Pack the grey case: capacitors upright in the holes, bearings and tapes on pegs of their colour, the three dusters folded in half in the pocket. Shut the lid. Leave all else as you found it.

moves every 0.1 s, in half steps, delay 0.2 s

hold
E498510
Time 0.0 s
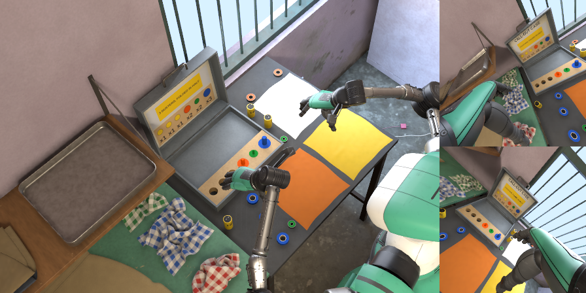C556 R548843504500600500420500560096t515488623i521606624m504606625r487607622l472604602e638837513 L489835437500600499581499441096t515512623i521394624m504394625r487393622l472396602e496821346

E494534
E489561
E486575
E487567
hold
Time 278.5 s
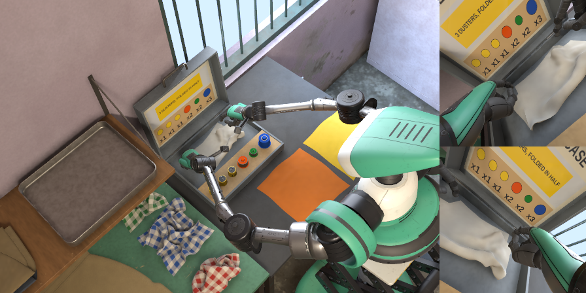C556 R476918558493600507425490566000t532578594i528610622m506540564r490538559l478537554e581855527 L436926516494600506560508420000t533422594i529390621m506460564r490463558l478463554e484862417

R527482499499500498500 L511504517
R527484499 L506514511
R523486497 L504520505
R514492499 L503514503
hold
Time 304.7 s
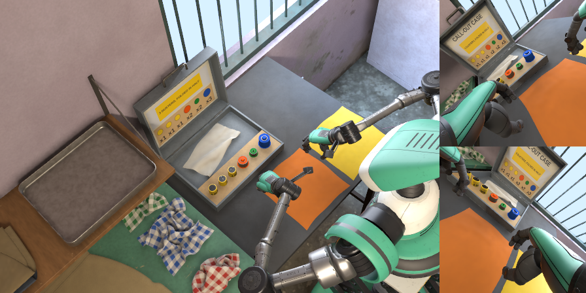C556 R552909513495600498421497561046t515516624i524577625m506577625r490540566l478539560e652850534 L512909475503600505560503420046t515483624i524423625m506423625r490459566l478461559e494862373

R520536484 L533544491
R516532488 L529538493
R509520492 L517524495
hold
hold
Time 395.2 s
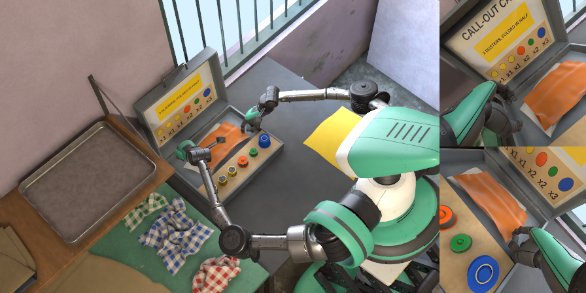C556 R498925553518596480413525543000t532578595i529611621m506541564r490537558l478538554e591856535 L435905511498600509559509420040t515481624i523426626m506426625r490460566l479461560e479861407

R506506492i501499501
R508504494
R506504492i501496502
R506504492i501495502
R508504491i501494502
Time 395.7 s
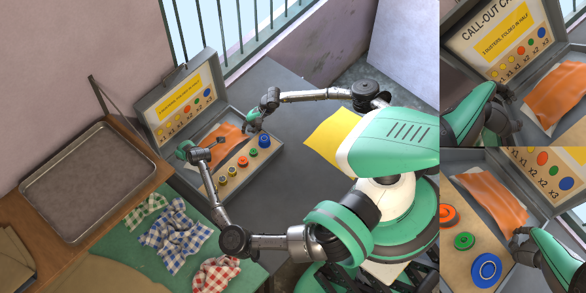C556 R499925552519596480414526544000t532578595i529614620m506541564r490537558l478538554e593856536 L435905511498600509559509420040t515481624i523426626m506426625r490460566l479461560e479861407

R509506492i501494502
R508506494i501494502
R506504495i500494502
Ri500493502
hold
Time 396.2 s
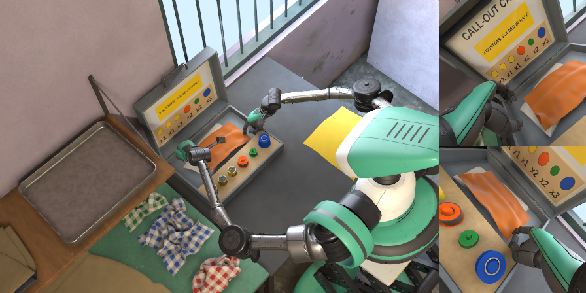C556 R500925550519596480414526544000t532578595i530612621m506541564r490537558l478538554e594856537 L435905511498600509559509420040t515481624i523426626m506426625r490460566l479461560e479861407

Ri499494502
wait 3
Ri498495502
R506506498
R507506497
R509506495
R511504494
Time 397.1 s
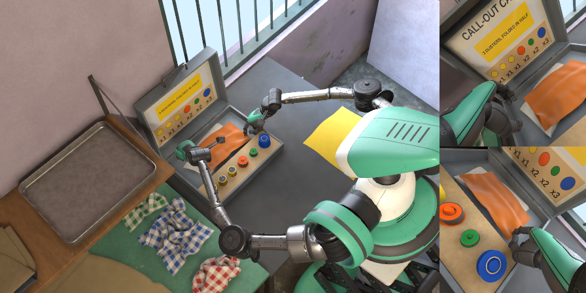C556 R500925550519596480414526543000t532578595i529610621m506541564r490537558l478538554e595856537 L435905511498600509559509420040t515481624i523426626m506426625r490460566l479461560e479861407

R511506494
R509506495
R509506495
R509506495
hold
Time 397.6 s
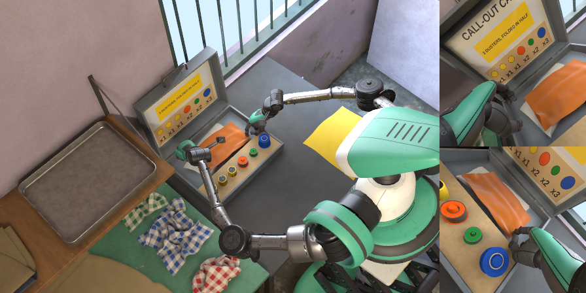C556 R502925549519596480414525544000t532578595i528610621m506541564r490537558l478538554e597856538 L435905511498600509559509420040t515481624i523426626m506426625r490460566l479461560e479861407

hold
hold
R503504497
R502494499
R501482502i500495502
R498470504500500500500
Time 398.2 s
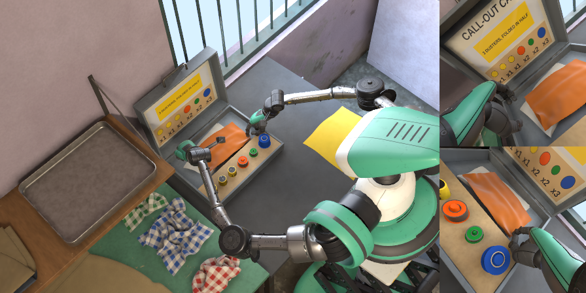C556 R502925548519596480414526543000t532578595i528608622m506541564r490537558l478538554e597856538 L435905511498600509559509420040t515481624i523426626m506426625r490460566l479461560e479861407

R498462504503502503500i501503499
R498458501505506503500i501504498
R498456501507508505500i501504498
R500456500508508506500
R500456500508506506500
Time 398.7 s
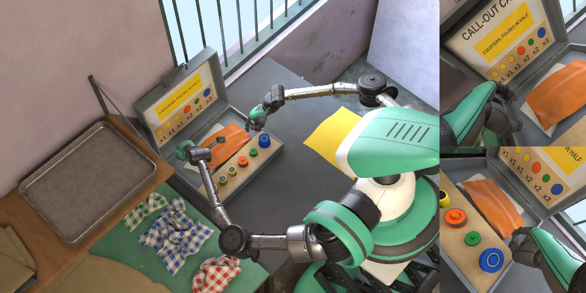C556 R502915549516597483415522547000t532578595i529609622m506541564r490537558l478538554e599852540 L435905511498600509559509420040t515481624i523426626m506426625r490460566l479461560e479861407

R499458496506508508500
R498458494506510511500
R495460491507508512500
R494464489508508509500
R493468488506508508500
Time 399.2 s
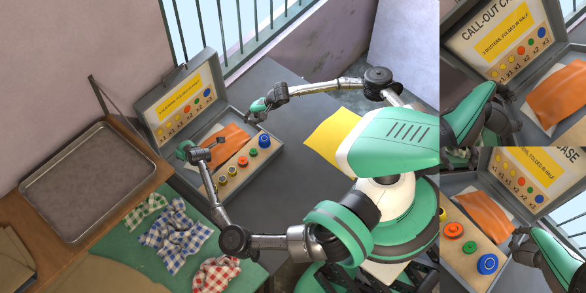C556 R501904548506599489417511555000t532578595i529609621m506541564r490537558l478538554e604848542 L435905511498600509559509420040t515481624i523426626m506426625r490460566l479461560e479861407

R491474489503506507500
R495486494
R500496497501500502500
R502500499
hold
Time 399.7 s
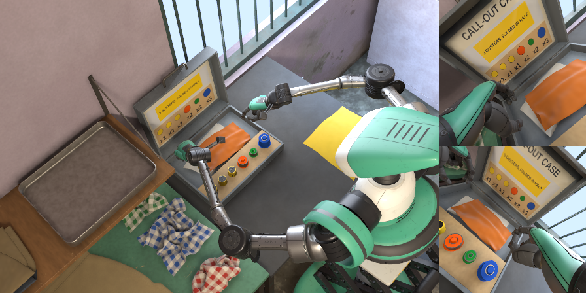C556 R499898546501600492419505559000t532578595i529609621m506541564r490537558l478538554e604846543 L435905511498600509559509420040t515481624i523426626m506426625r490460566l479461560e479861407

hold
Rt500494508i499500501m500499504
Rt497472524i497499502m499499522r500501501
Rt491443531i496497503m500526553r500500502l501500502
Rt486422521i496496502m501559555r500501505l501501503
Rt486439507m501558536r500502507
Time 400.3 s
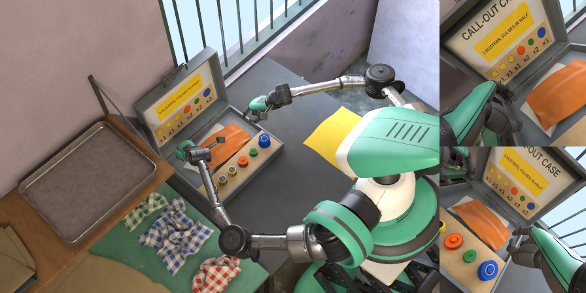C556 R499899546501600492419505559007t530553617i527609623m505540590r490538559l478538555e604846543 L435905511498600509559509420040t515481624i523426626m506426625r490460566l479461560e479861407

Rt490462497m501539509l501500502
Rt495484496m500519499l500500502
Rm500510499r500501501
Ri500503499
Rl501501501
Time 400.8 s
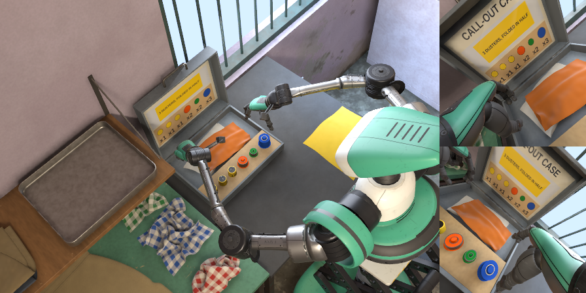C556 R499899546501600492419505559096t515489623i524603625m506605625r490540566l478538559e604846543 L435905511498600509559509420040t515481624i523426626m506426625r490460566l479461560e479861407

hold
hold
hold
R513496500501500502500t500505501i500494500m500494500 L517490496t500503500i500497499m500497500
R527494501t500511501i500488500m500488500 L538482493499500498500
R537494501503502503500t500514501i500488500m500487500 L549476491i500497500
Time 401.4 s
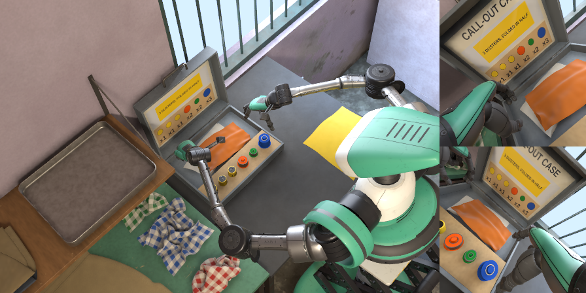C556 R500898546500600493419504559096t515489623i524603625m506605625r490540566l479539560e605846543 L436905511498600509559509420041t515481624i523426626m506425625r490460566l479461560e479861407

R540494501t500513500i500488500m500487500 L555474491499500498500
R542496502503500503500t500513500i500487500m500488500 L559478490497500497500
R544496500503500503500t500513500i500487500m500488500 L561482489
R547496498503502503500t500503500i500499500m500499500 L566488490497500497500
R550494498t500509500i500497500m500497500r500500498l500500499 L571492492496500498500
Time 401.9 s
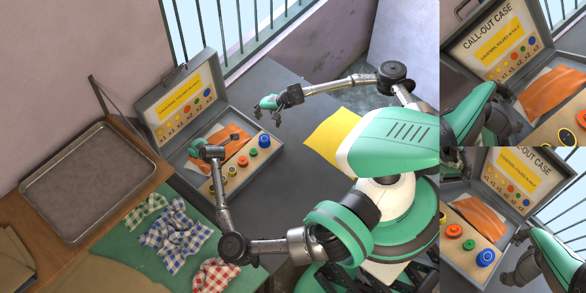C556 R511897547497600495420500560058t515510624i524581625m506584625r490540566l479539560e617846546 L451899509499600508560507420046t515484624i523422626m506423625r490460566l479461560e479861401

R550496498501502502500t500501500i500498500m500498500r500500499l499500500 L575498491
R550498495501500502500t500504500i500495500m500495500l500500501 L576500489497502497500
R551500492m500495500r500500501l500500501 L576500489e501502494
R551500492500500500500t500510499i500496500m500496499r500500499l501500499 L576500492e501502502
R552500491t500501500i500499500m500498500r500500501l501500500 L577500494497500500500e503506507
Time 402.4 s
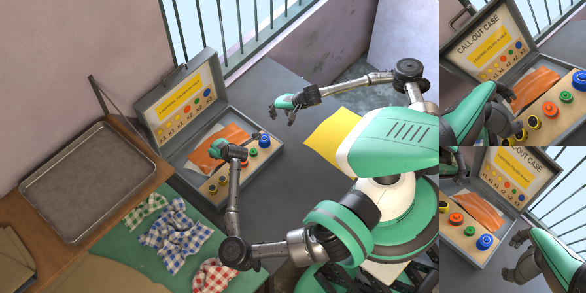C556 R524896546495600497420498560049t515515624i524577625m506579625r490540566l478539560e631845546 L471898506501600506559505420046t515484624i523423626m506423625r490460566l479461560e479863398

R552500491t500506500i500497500m500497500r500500499l500500499 L579500492e504510512
R549502491t500496500i500502500m500500501r500500501l500500501 L579500492496500498500e504510515
R548502489t500497500 L576502495
R545500489i500502500 L571500496
R545502489 L570502494
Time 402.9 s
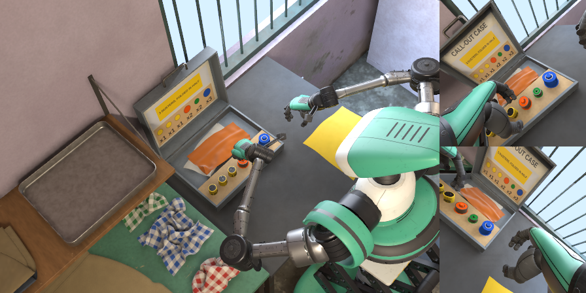C556 R538897543495600498420497561044t515518624i524577625m506577625r490540566l479539560e644844544 L492898504501600505560503420046t515484624i523423626m506423625r490460566l479461560e480865401

R542502489 L566500495499502498500
R538502490 L562500496
R532502489 L554502497497500500500
R530504489 L547502498
R518502493 L530500499
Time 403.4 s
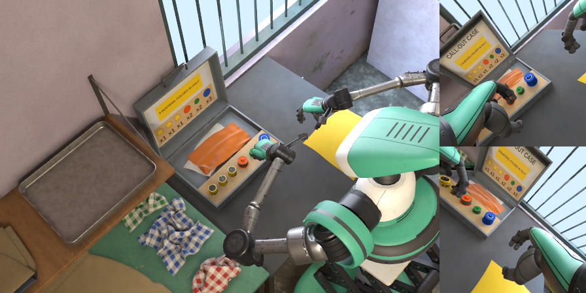C556 R548897540495600498420497560046t515516624i524577625m506577626r490540566l479539560e655842541 L509898503502600504559502420046t515484624i523423626m506423625r490460566l479461560e483869407

R506500498500502500500
hold
hold
hold
B498496500
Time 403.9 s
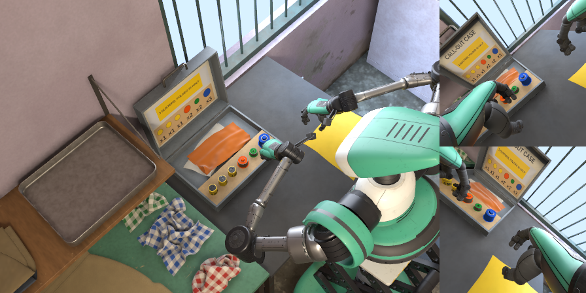C556 R551898539495600498421497561046t515516624i524577625m506577626r490540566l479539560e657842540 L513898502502600503559502420046t515484624i523423626m506423625r490460566l479461560e484870409

B495489500
L503498500 B491481500
B488474500
B485467500
B483462500
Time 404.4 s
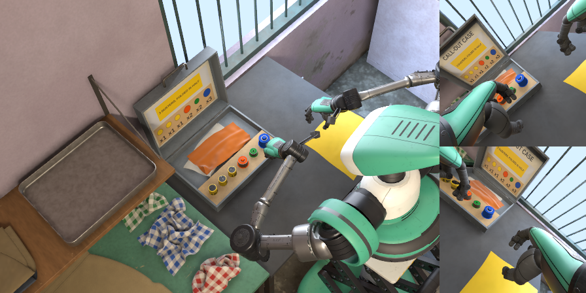C556 R558898542495600498421498561046t515516624i524577625m506577626r490540566l479539560e665842542 L520898505502600503559501420046t515484624i523423626m506423625r490460566l479461560e491870412

B481458501
B480456501
B480455500
B480455500
B481457500
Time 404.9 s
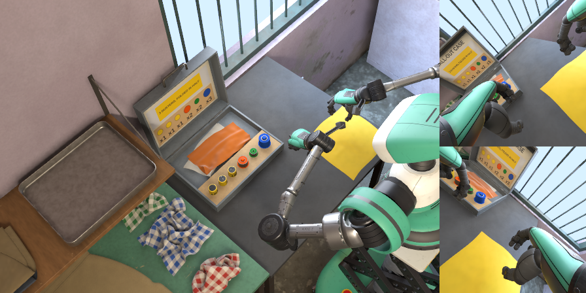C556 R581898551495600498421497561046t515516624i524577625m506577626r490540566l479539560e688842551 L544898514502600503560502420046t515484624i523423626m506423625r490460566l479461560e515870420

B482461500
B484466500
B487472500
B491478500
B492484497
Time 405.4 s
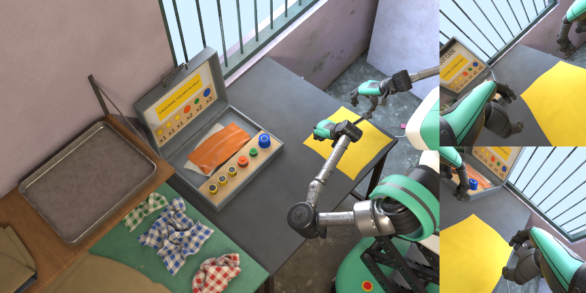C556 R601897558494600498421497561046t515516624i524577625m506577626r490540566l479539560e707842559 L564898521501600503560502420046t515484624i523423626m506423625r490460566l479461560e534870427

hold
R507510518497500500500
hold
hold
hold
